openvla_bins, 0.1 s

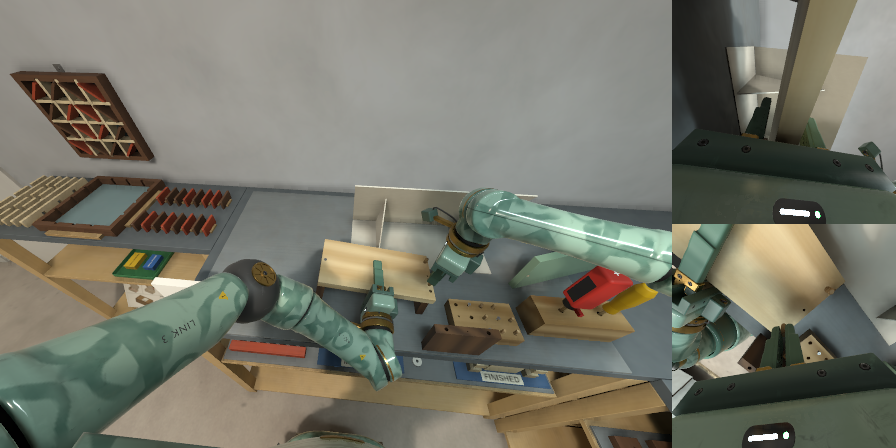R 226 123 552, -15 69 71, 60 -51 62, 6. L 98 117 608, 8 -71 70, 16 -68 -72, 36. Base. Head 5 46. Camera 626, 0 -70 -72

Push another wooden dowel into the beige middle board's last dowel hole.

128 128 128 129 128 127 0 128 128 128 128 128 128 83 128 128 128 128 128
